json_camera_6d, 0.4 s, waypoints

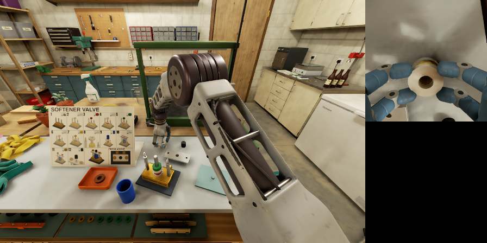R -118 131 781, -1 84 54, 33 -51 79, 28, tips 18 -23 131, 18 21 131, -18 20 131, -18 -21 131. Camera 551, 0 -84 -54
{"arm": {"position": [-0.118, 0.131, 0.781], "rotation": [-0.944, -0.184, 0.275, 0.331, -0.510, 0.794], "gripper": 0.028, "thumb": [0.018, -0.023, 0.131], "index": [0.018, 0.021, 0.131], "middle": [-0.018, 0.020, 0.131], "ring": [-0.018, -0.021, 0.131]}}

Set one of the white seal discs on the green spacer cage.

{"arm": {"position": [-0.118, 0.126, 0.778], "rotation": [-0.944, -0.184, 0.275, 0.331, -0.509, 0.794], "gripper": 0.013, "thumb": [0.018, -0.021, 0.128], "index": [0.018, 0.014, 0.127], "middle": [-0.018, 0.014, 0.127], "ring": [-0.018, -0.014, 0.127]}}
